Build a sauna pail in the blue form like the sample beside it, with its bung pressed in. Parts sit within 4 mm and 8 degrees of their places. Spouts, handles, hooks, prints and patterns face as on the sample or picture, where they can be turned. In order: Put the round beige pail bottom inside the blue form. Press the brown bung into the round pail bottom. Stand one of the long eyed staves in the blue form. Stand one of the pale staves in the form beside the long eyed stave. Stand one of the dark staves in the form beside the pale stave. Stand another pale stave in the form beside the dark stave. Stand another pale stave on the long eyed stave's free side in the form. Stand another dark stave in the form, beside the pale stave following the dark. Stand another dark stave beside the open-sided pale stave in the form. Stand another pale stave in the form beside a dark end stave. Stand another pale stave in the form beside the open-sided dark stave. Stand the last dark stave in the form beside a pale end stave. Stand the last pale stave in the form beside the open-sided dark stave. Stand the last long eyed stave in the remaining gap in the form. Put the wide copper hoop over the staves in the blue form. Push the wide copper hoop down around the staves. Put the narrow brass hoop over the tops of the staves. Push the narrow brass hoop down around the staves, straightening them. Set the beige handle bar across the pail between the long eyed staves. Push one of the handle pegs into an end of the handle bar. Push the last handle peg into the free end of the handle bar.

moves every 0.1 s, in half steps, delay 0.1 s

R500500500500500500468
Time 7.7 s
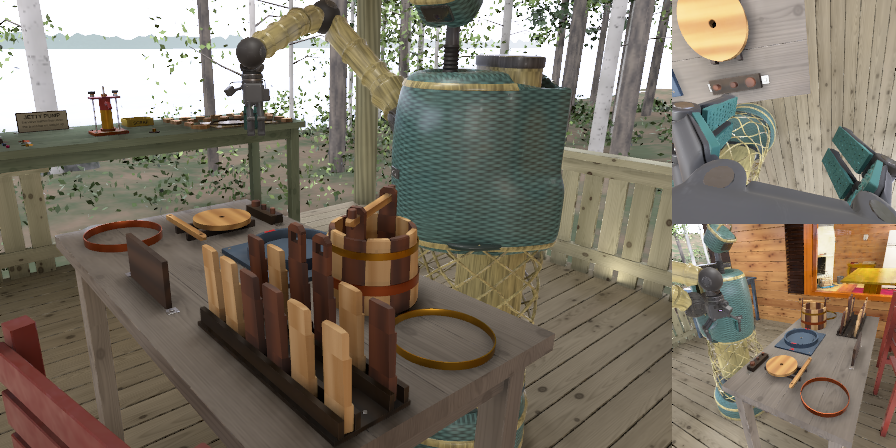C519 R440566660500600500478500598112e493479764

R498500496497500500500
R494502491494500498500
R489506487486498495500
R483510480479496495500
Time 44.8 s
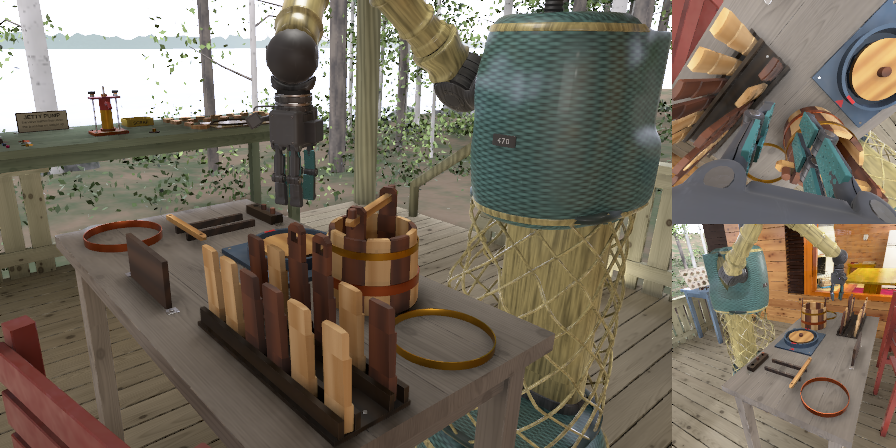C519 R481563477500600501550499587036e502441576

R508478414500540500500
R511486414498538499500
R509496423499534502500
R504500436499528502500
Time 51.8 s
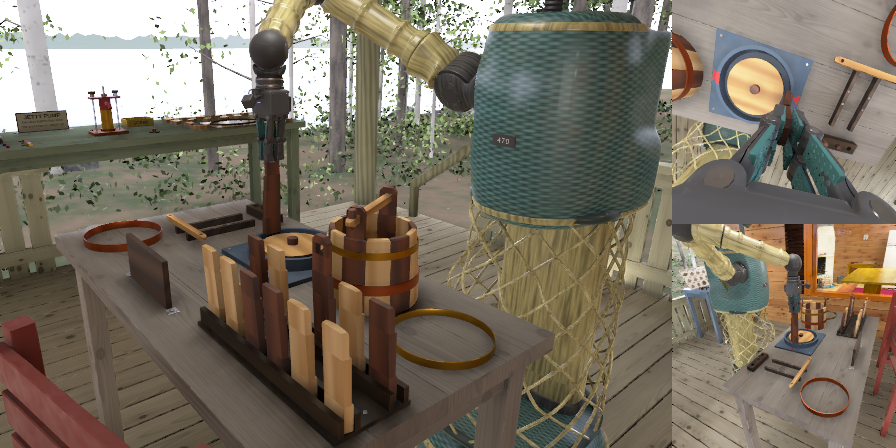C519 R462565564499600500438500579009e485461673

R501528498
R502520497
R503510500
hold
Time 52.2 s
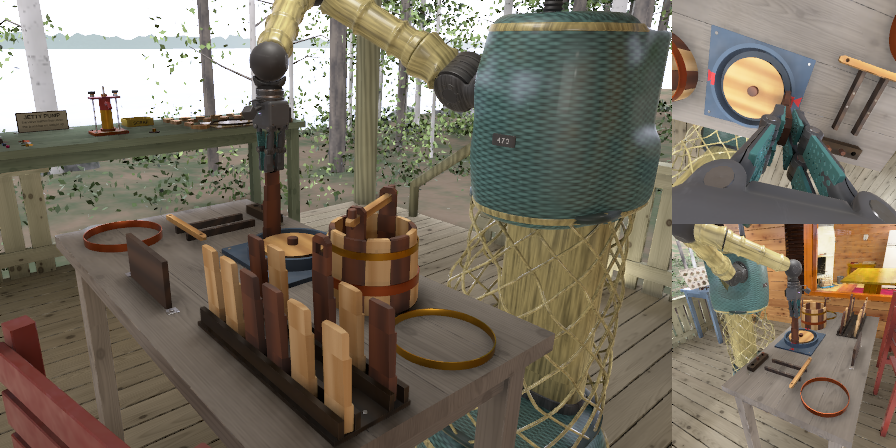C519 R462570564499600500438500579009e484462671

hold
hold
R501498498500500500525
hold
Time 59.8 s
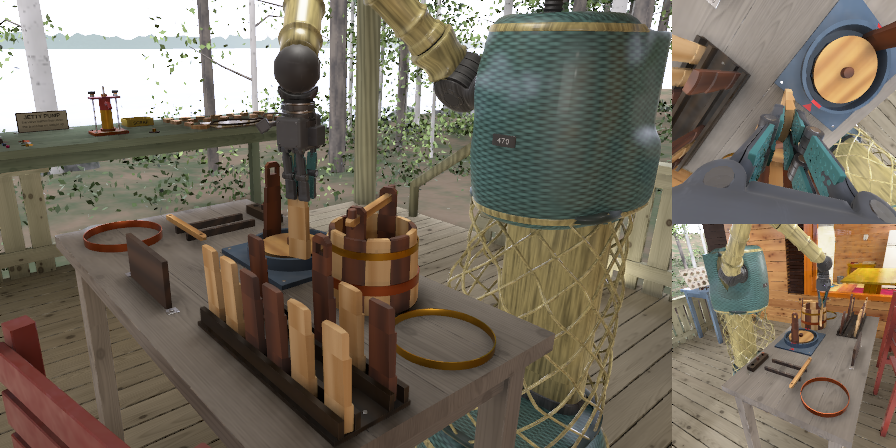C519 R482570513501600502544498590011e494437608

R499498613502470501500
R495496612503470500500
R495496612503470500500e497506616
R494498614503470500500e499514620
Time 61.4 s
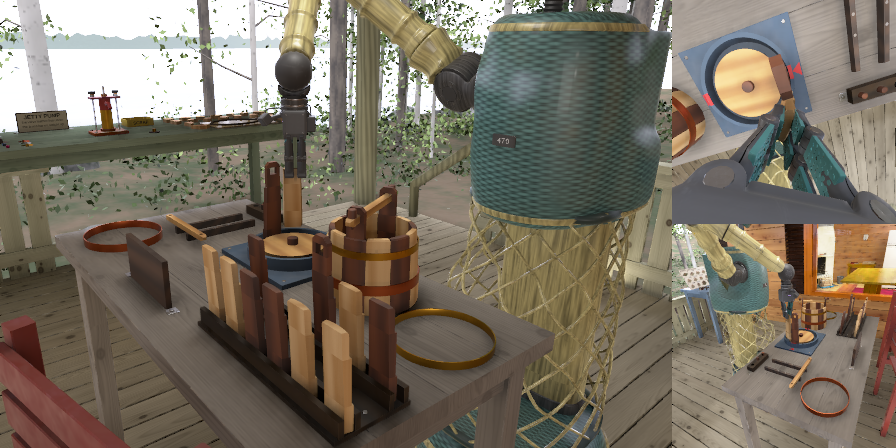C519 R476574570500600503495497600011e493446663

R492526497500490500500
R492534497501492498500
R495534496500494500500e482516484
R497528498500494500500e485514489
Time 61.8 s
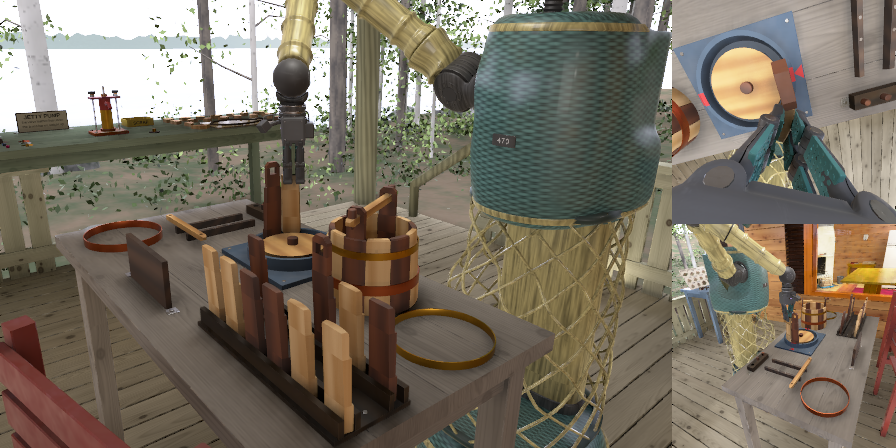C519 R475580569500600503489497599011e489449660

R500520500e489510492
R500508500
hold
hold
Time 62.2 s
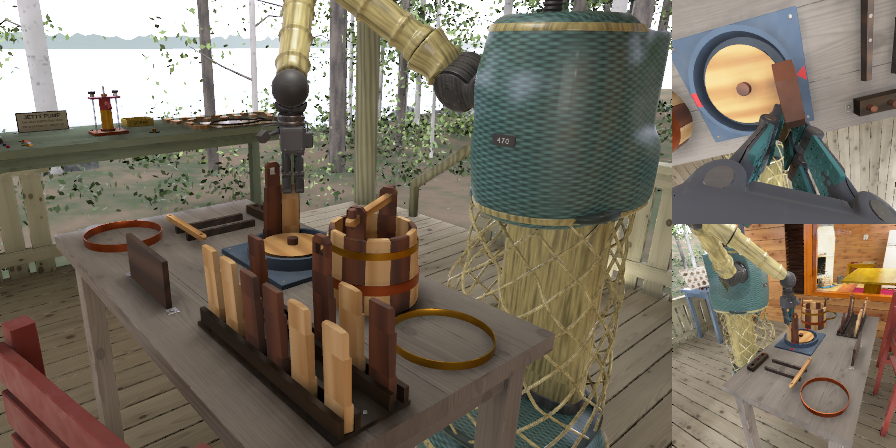C519 R474584569500600503487497599011e488450659

R501500498
R501500498500500500523
hold
hold
hold
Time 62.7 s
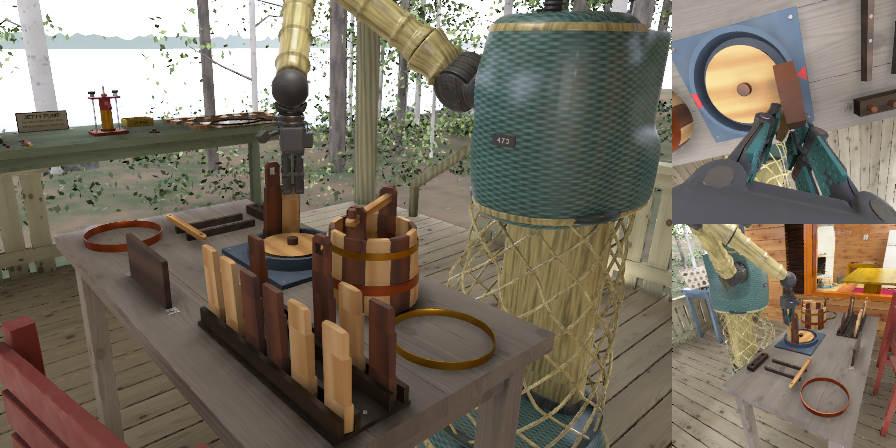C519 R474584569500600503487497599030e488450659

R500498500
R500486500
R500470500
R503446500e521484525
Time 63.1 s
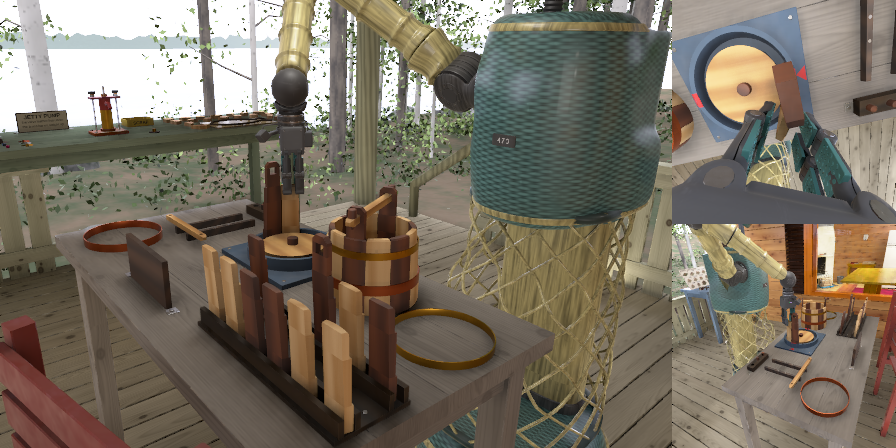C519 R474583569500600503487497599034e488449659

R503428500e528482533
R501420498500506500500e534478532
R500422497500514500500e534474525
R499436484502518501500e523474502
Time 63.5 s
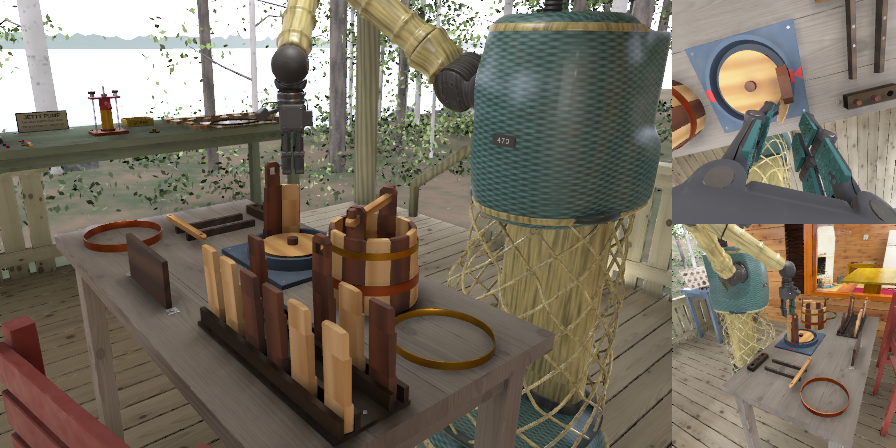C519 R474567569500600503490497599034e496444667

R498454466502520501500
R495476439501524498500
R492490415500526500500
R492504403500528500500e486480391
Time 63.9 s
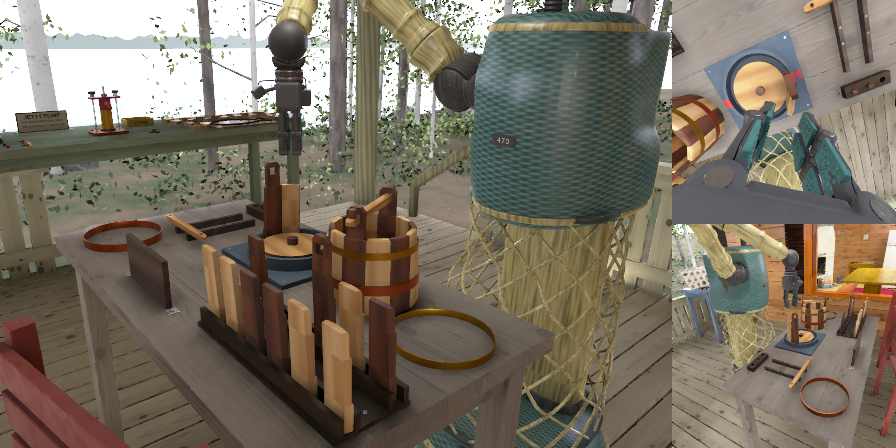C519 R473558560501600503507497600034e497438655

R492510395500530500500e482490385
R490518394497530500500e483496384
R489522396497530500500e488500385
R490522394499530502500e492506385
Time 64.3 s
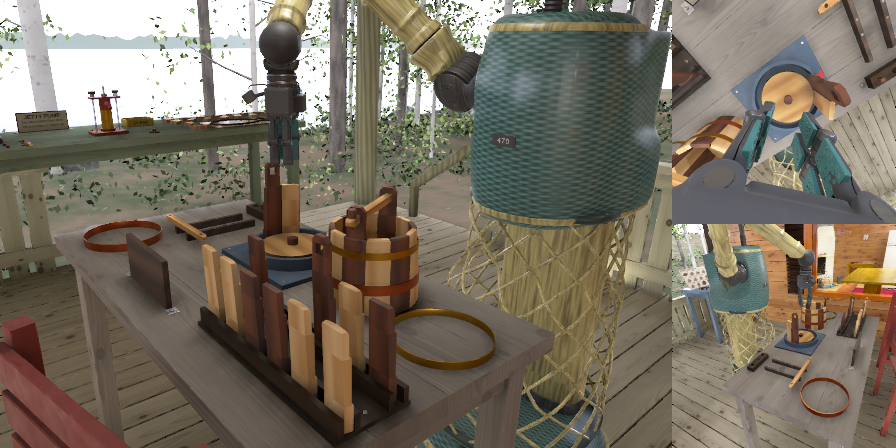C519 R471561538501600503528496596034e494436629

R490522394499530502500e494510389
R489524396497530500500e497514392
R489524396497530500500e499518393
R489524396499530502500e501524397
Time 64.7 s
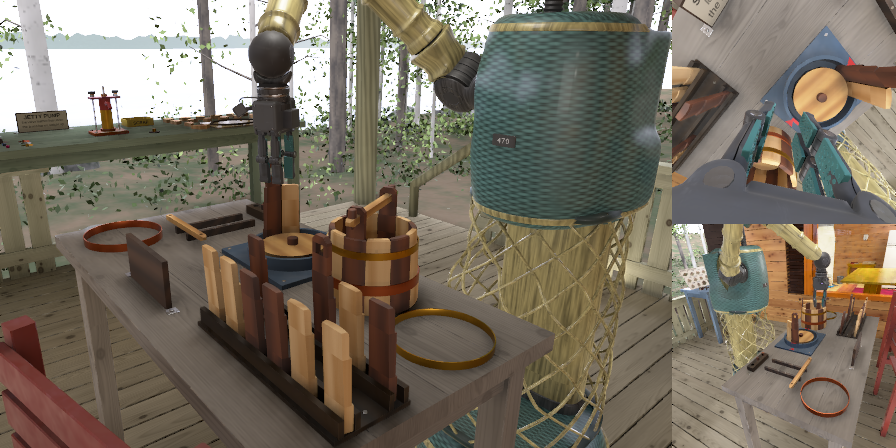C519 R469566515502600503549496587034e493439605

R488522395499532502500
R489522396499532502500
R490522399497530500500
R490520409497526500500e504536419
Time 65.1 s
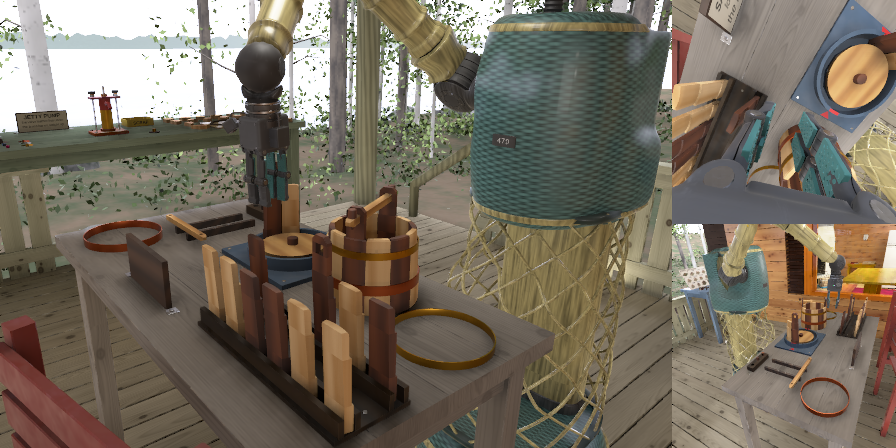C519 R466570493502600503568496574034e495445583

R490518421499522502500e504534434
R492512443499518502500
R495508462499512502500
R497504480
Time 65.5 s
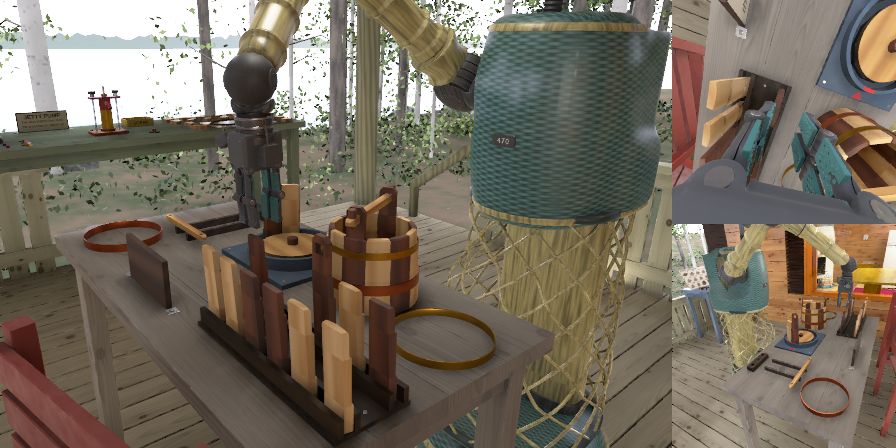C519 R465574477502600502578497562034e496451571

hold
hold
hold
R499512502
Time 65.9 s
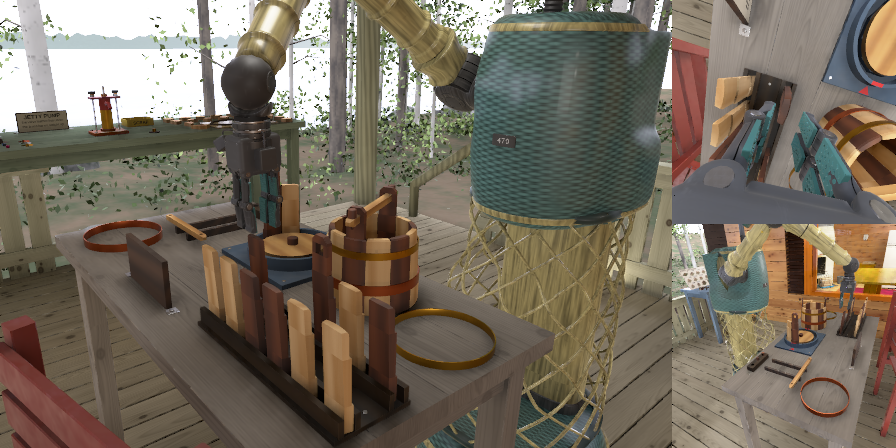C519 R464574476502600502579497561034e496452570

R500526500
R500540500500502500500
R500544500
R500538500e489522492
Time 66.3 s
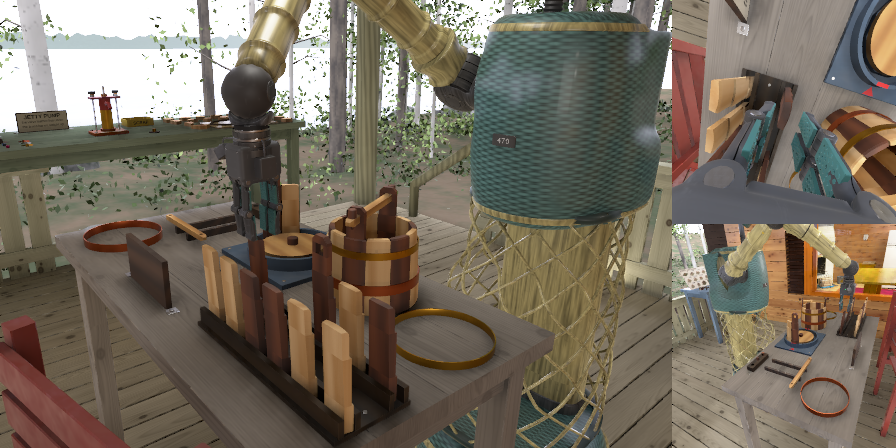C519 R464579476502600502579497561034e495454569

R500526500
R500514500
hold
hold
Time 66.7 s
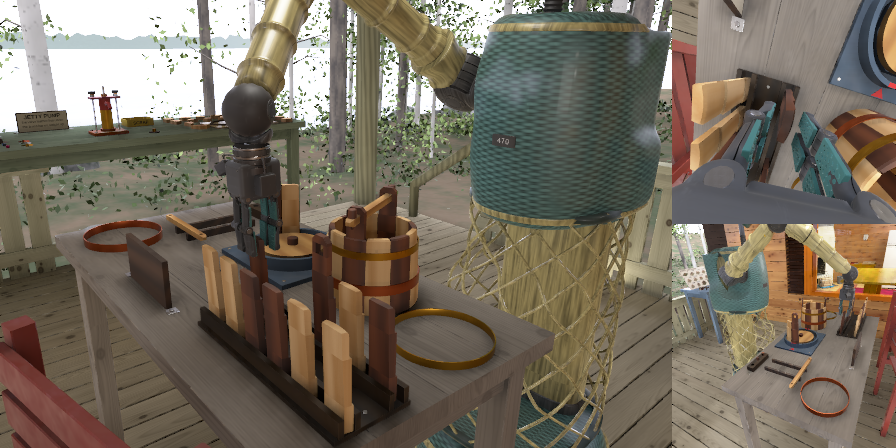C519 R464585476502600502579497561034e494457567

hold
R502498501500500500466
hold
hold
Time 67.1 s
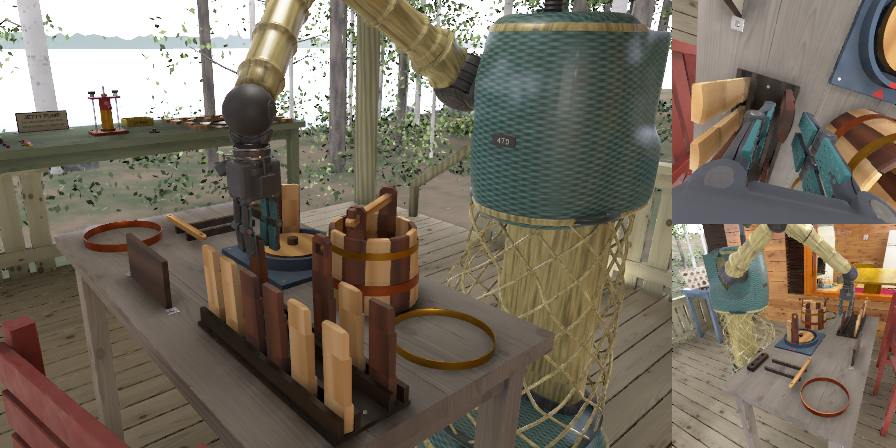C519 R464585476502600502579497561024e494457567

hold
R500498500
R500486500
R500468500
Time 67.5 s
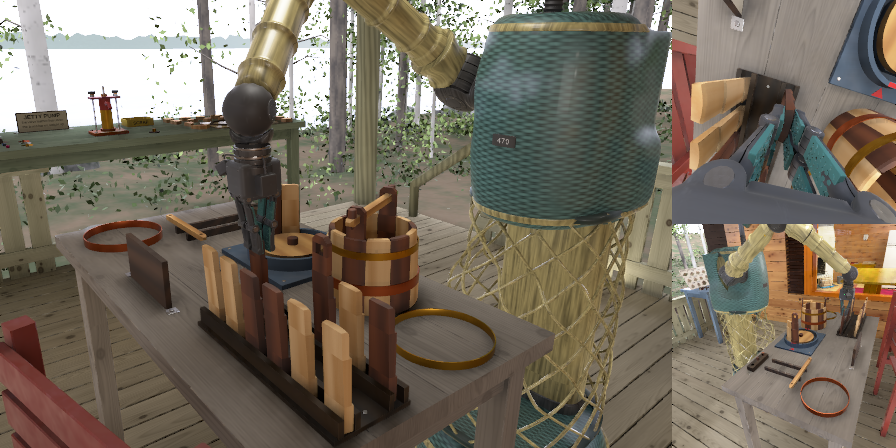C519 R464585476502600502579497561011e494456568

R502448501
R502438504e508472523
R506448519501496498500
R512468538501494498500
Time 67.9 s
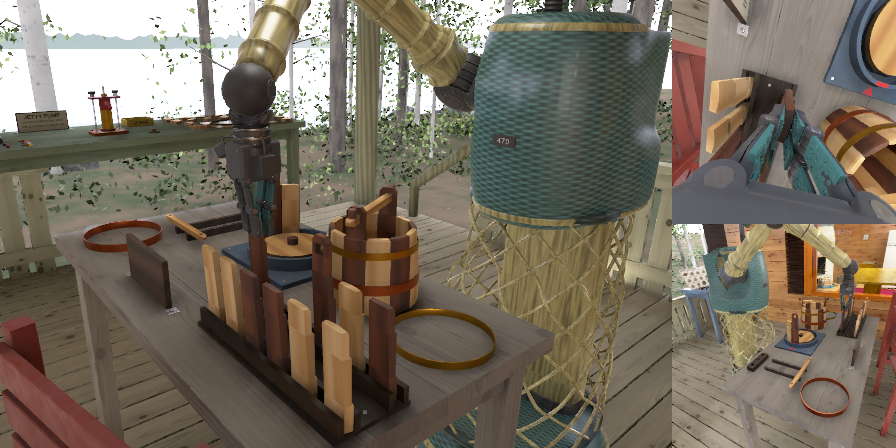C519 R464574477502600502579498561011e496450573

R519484563500492500500
R526492583500488500500e501460567
R530494598500486500500e497462579
R530496606500484500500e499462583
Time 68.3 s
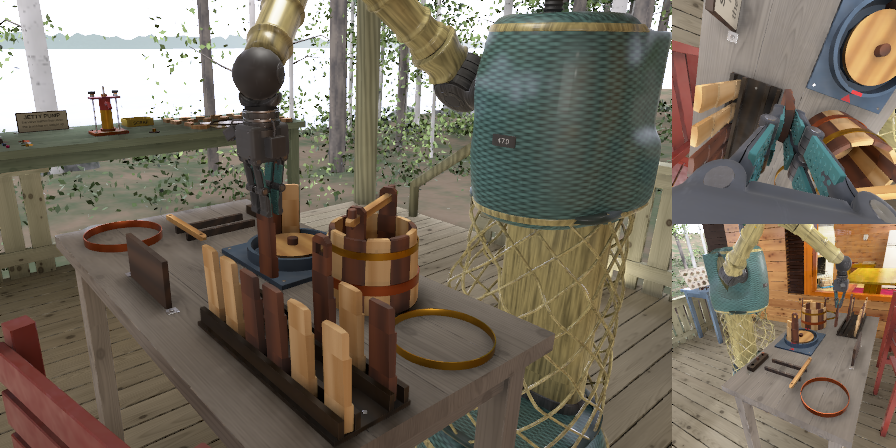C519 R468571489502600502575498566011e496444582

R530496606501484498500e503466581
R532496602503484500500e506468581
R531496604503486500500e508472585
R530496606502486501500e509474586
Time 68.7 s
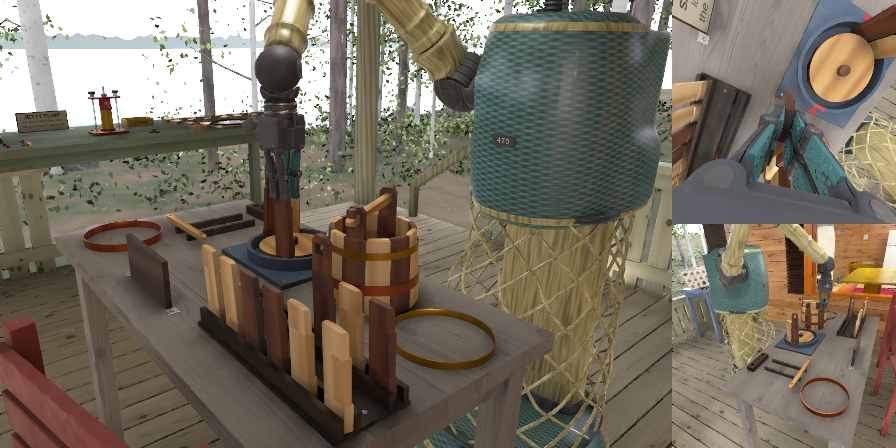C519 R475570514501600502566498575011e497435605

R530496606500484500500
R531496604501484498500
R531496604503484500500e515482588
R530498606503484500500e516486591
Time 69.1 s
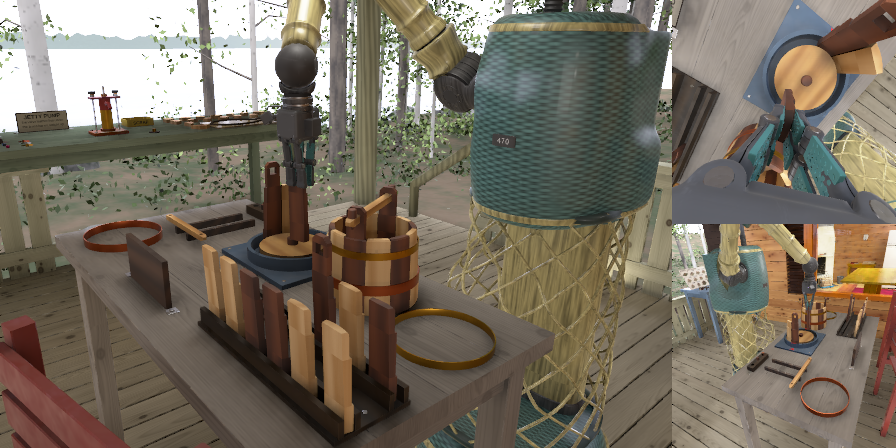C519 R482570537501600501557498582011e500430624

R529502603503486500500e515488588
R527506596502488501500e516492581
R518510580502488501500e513498567
R507512562503492500500
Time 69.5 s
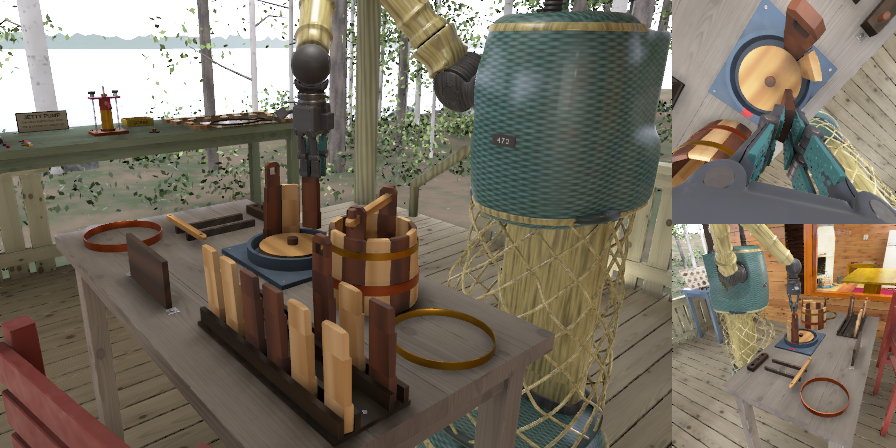C519 R488570556501600502549498587011e503428639

R493516540503496500500
R484518523
R486512509
R495502504500500500500
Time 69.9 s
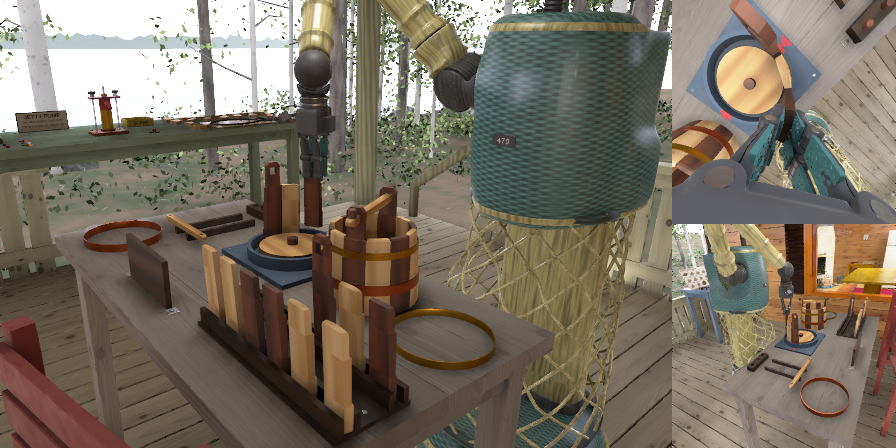C519 R487574566501600503546497589011e503429646

hold
hold
R496514499500494500500
R490530500501490498500e473522493
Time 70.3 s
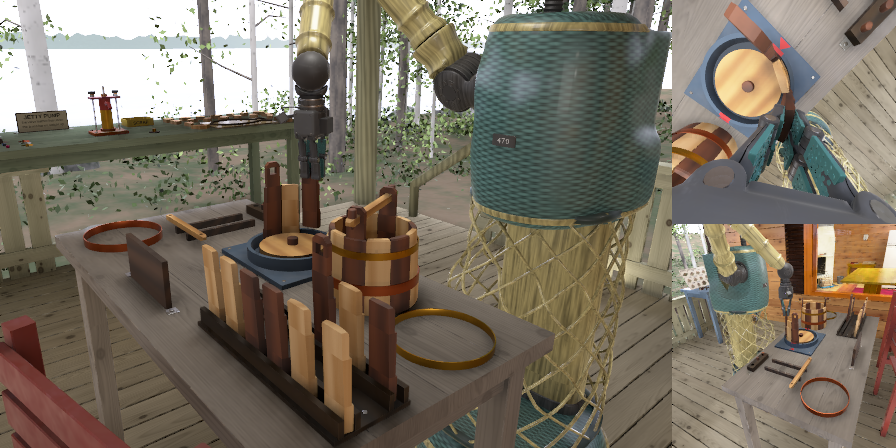C519 R486574566501600502545498589011e502430645

R490536500501492498500
R493534500500494500500
R497526500500494500500
R500520500
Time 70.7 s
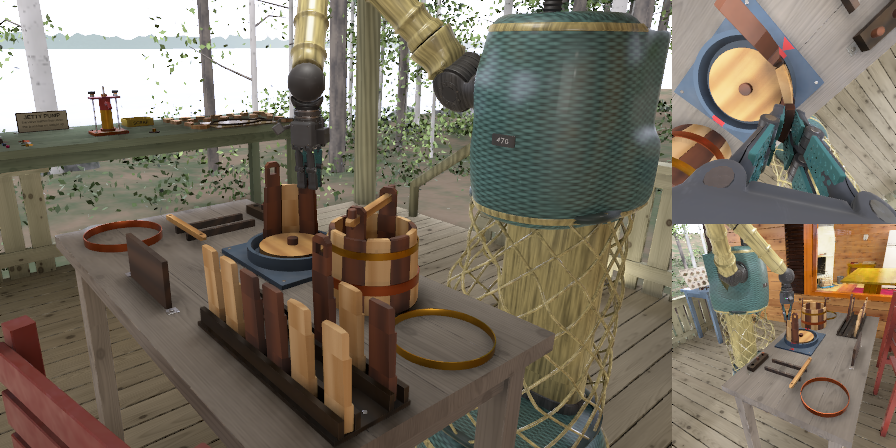C519 R484582567502600503539497592011e497434642

R500510500
R500504500
hold
hold
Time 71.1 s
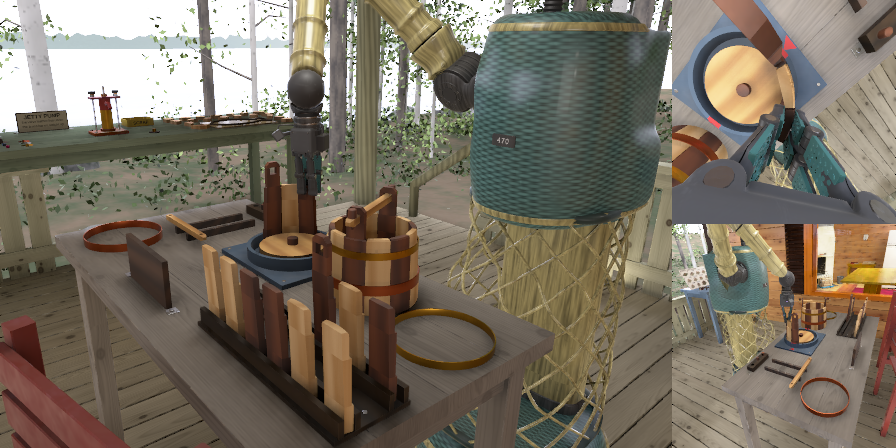C519 R484584567502600503538497592011e497434641

R501498498500500500523
hold
hold
hold
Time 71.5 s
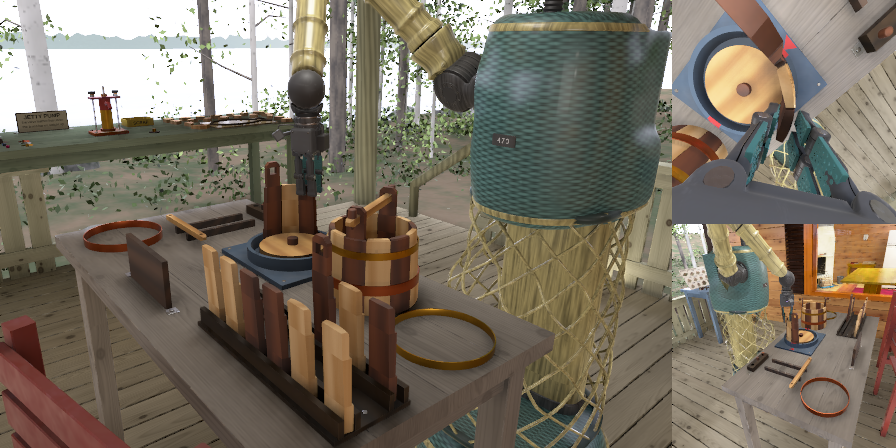C519 R484584566502600503538497592035e497434641

R500498500
R500484500
R500468500e512494528
R500448500e519490541
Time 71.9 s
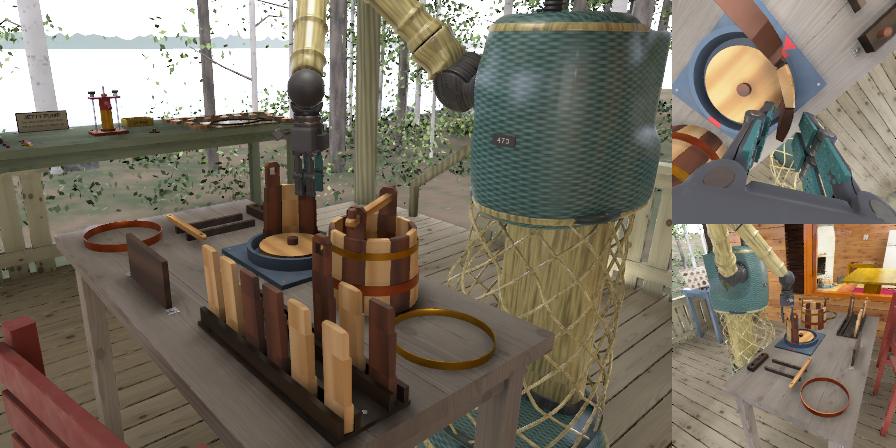C519 R484582566502600503538497592034e498434644

R500438497e525486540
R496446482500502500500e519488519
R490464463500504500500e504494488
R479486440501508498500e488500452
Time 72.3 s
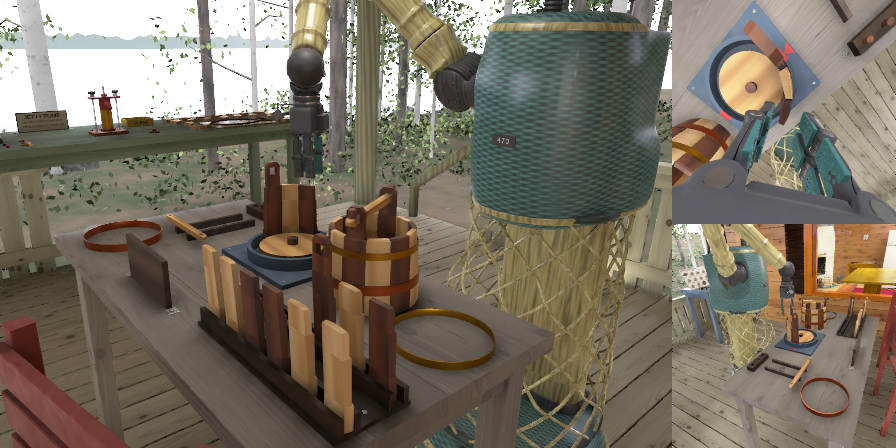C519 R483570564501600502539497592034e502431648

R472500420500512500500e478506425
R466504404500514500500e476510411
R465504398500514500500e477514406
R465506395499514502500e478518405
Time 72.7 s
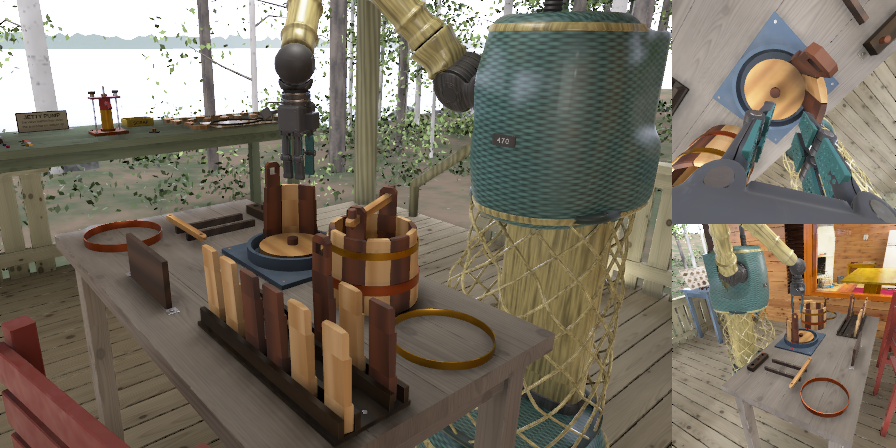C519 R477570546502600503547496588034e497433630

R463506394499514502500e481520407
R462506396497516500500e484524409
R462504396497516500500e485526412
R464504397499516502500e488528415
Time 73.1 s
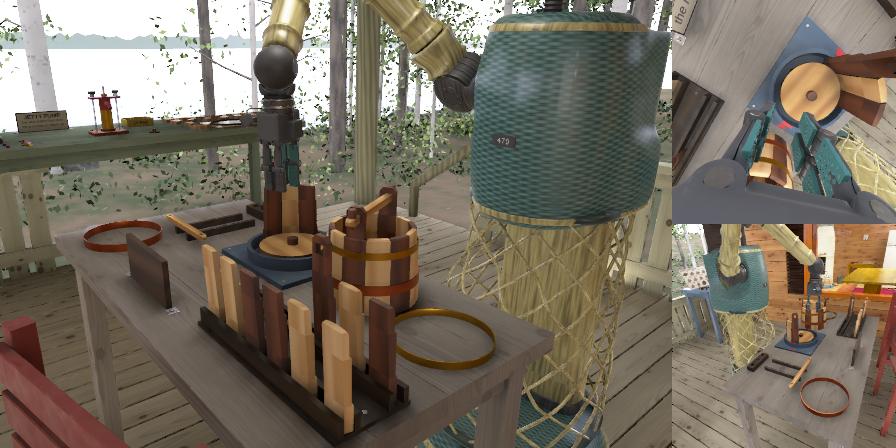C519 R469571524503600503557496582034e493438610

R462504396499514502500e489532413
R463506394499514502500e492536413
R463506394499514502500e495538415
R462506396499516502500e497542416
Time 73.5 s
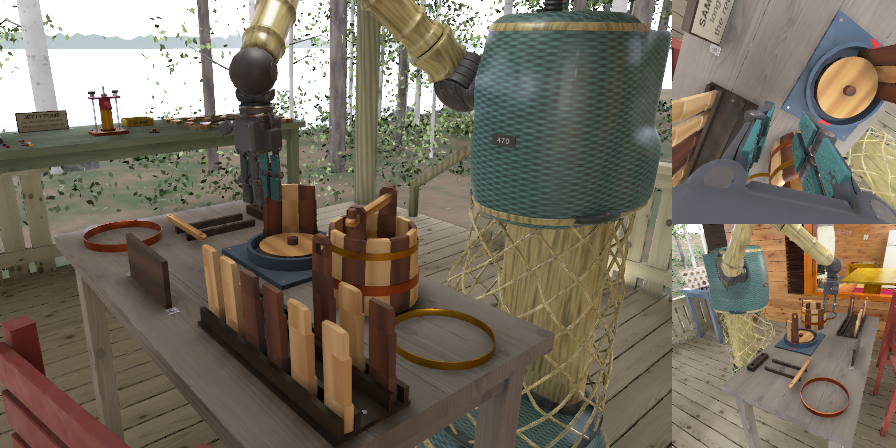C519 R461572502502600503565496576034e491446590

R462504396499516502500e498546417
R461504397499516502500
R463506399499514502500
R467504406499512502500
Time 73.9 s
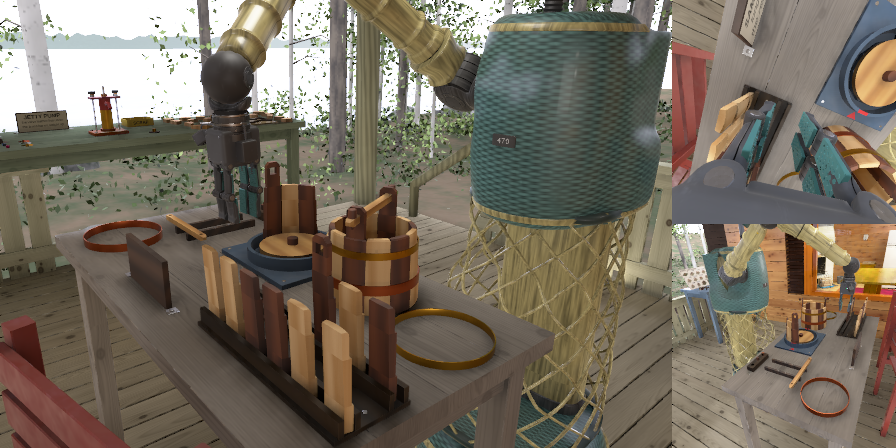C519 R454573482503600503573496568034e491454576

R470504419499512502500e503550438
R476502441498510503500
R484502461499506502500
R493500480
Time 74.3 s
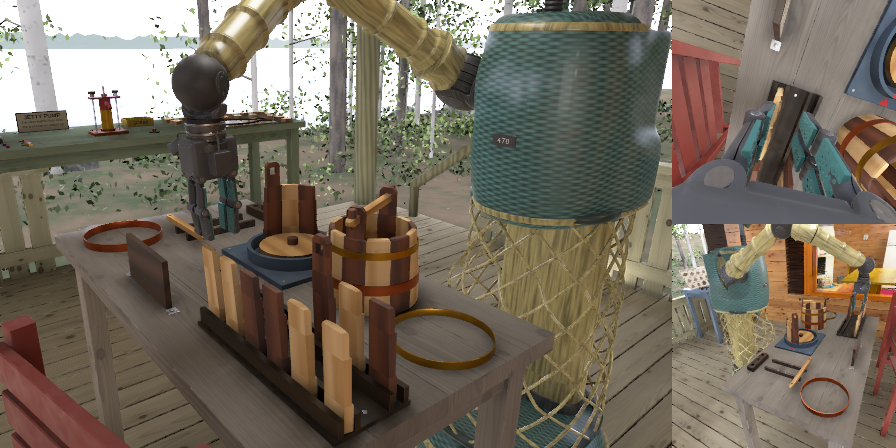C519 R447574464503600502579497562034e492466560

hold
hold
hold
R500512500
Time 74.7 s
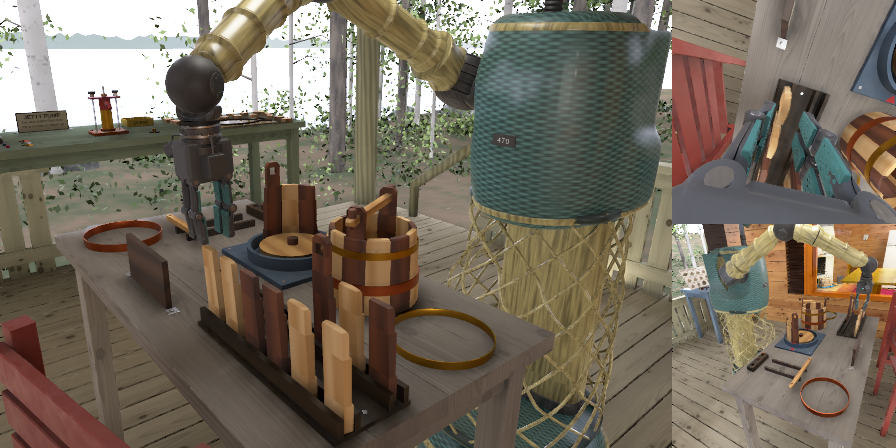C519 R446574462502600502579497561034e492467560

R500526500
R500540500
R500544500
R500538500
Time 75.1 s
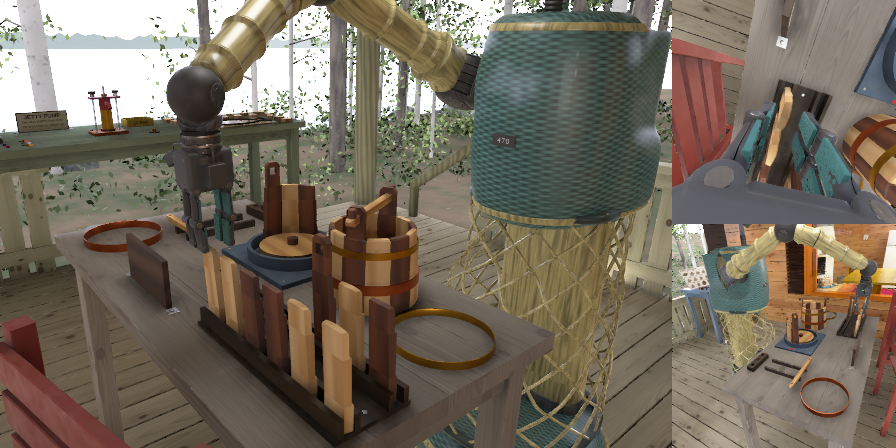C519 R446580462502600502579497561034e491470558

R500526500e492516501
R500512500
hold
hold
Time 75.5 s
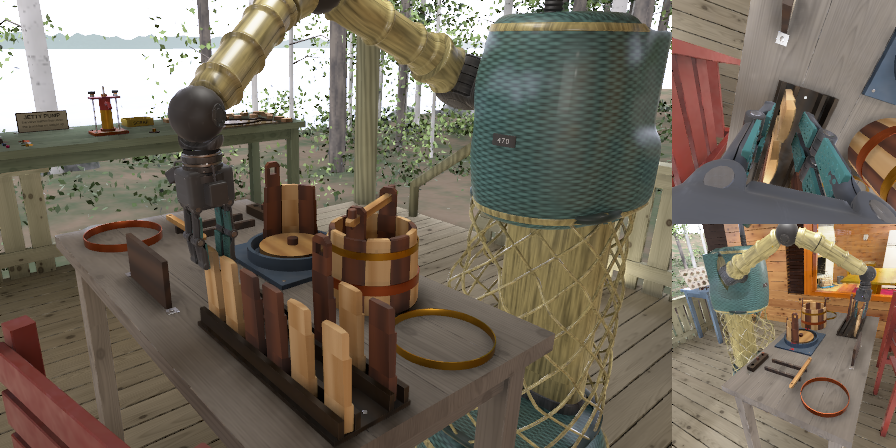C519 R446585462502600502579497561034e490472558

hold
R502500501
R502500501500502500466
hold
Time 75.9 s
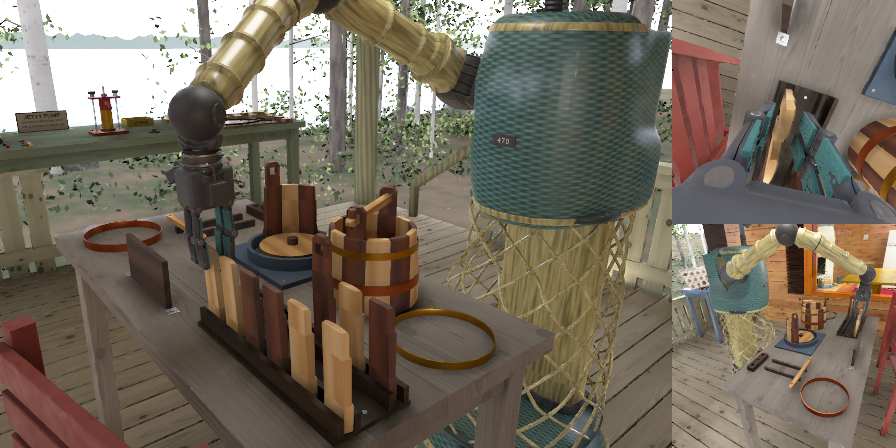C519 R446585462502600502579497561034e490472558

hold
R500500500
R500498500
R500484500
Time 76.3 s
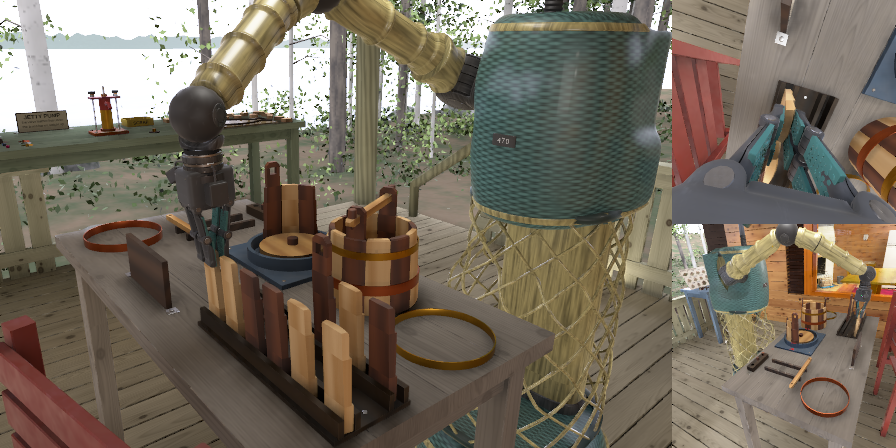C519 R446585462502600502579497561011e490472558

R500468500
R500444500
R500426500
R500408500e513460519
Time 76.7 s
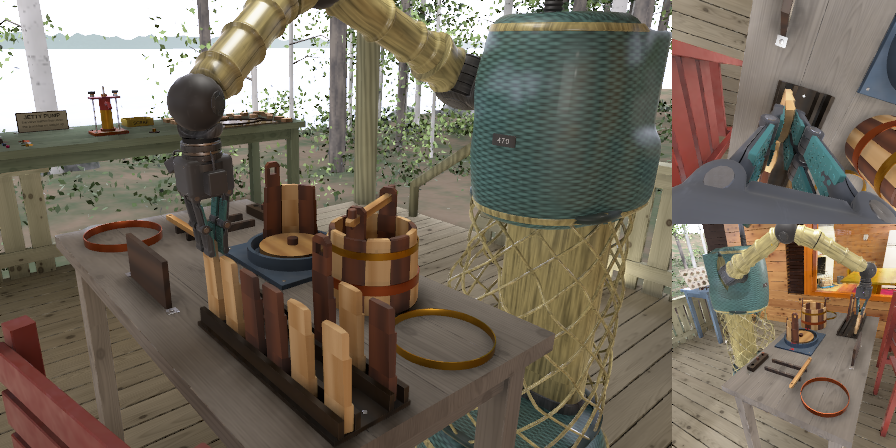C519 R446577462502600502579497561011e492466559

R503398500e514458522
R502394501e515458521
R502402501500502500500e517462517
R504422505
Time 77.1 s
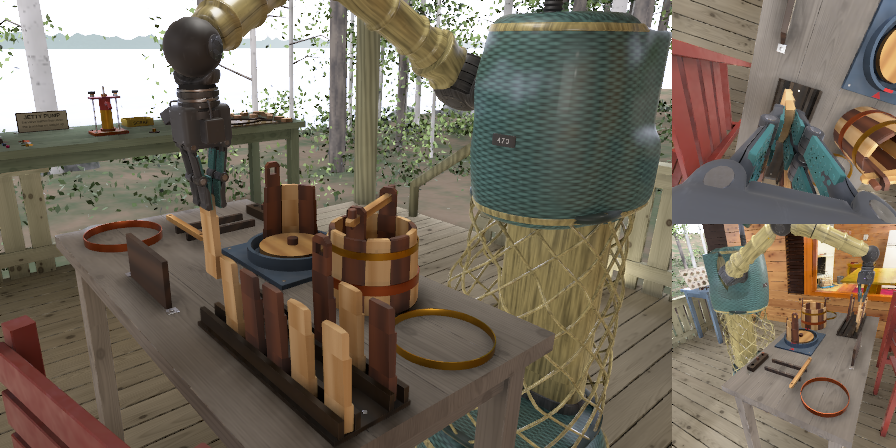C519 R446555462502600502579497561011e496457564

R508442516
R516470532
R528494550500502500500
R537514569e500456562
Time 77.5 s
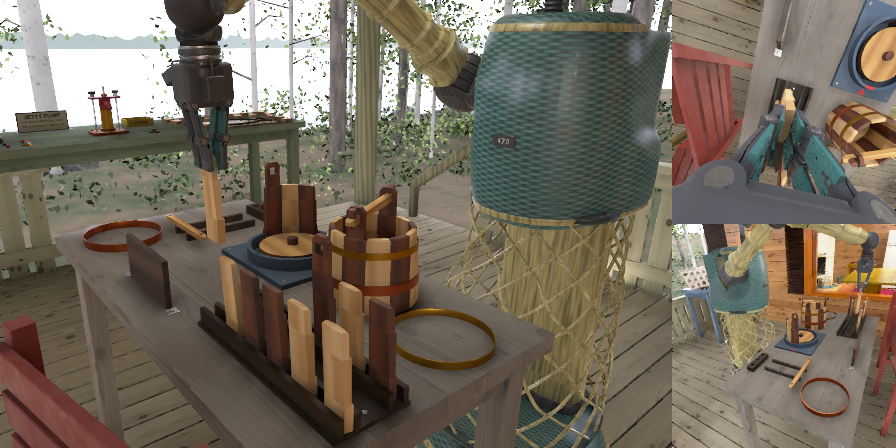C519 R449545467502600501580498560011e498449571

R543522583e500456572
R549524590501502498500e504456572
R550524591e507458569
R550526591501502498500e508460567
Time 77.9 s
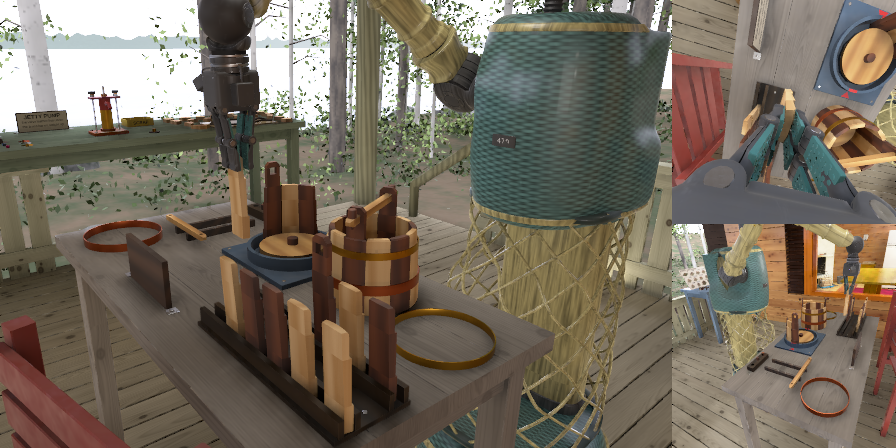C519 R457550483502600501581498559011e498442583

R549526590e512464565
R547526591501502498500e513466564
R549526592e514470562
R549526592503502500500e515470561
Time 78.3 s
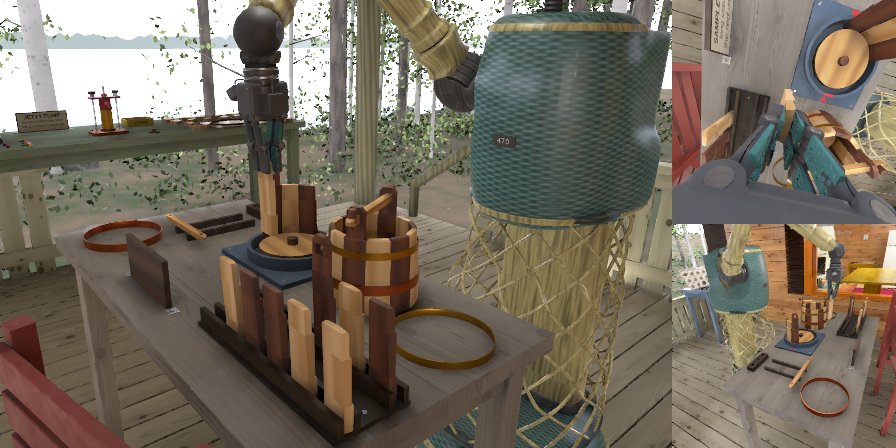C519 R469556505502600501582498558011e502431601

R550526591e516474556
R547526591502502501500e516474556
R547526591500502500500
R550524591501502498500
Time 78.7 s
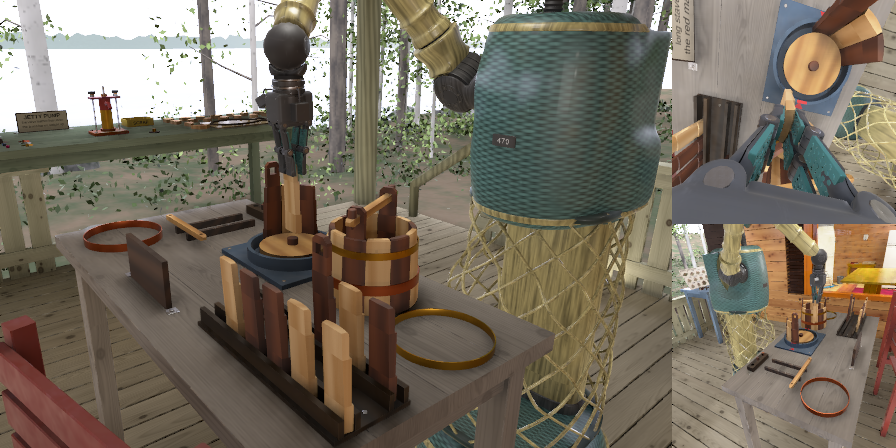C519 R478562522502600501582498557011e504427610

R549526592e522480548
R549526590503502500500e520482547
R545526587e520484544
R536524576500502500500e519486536
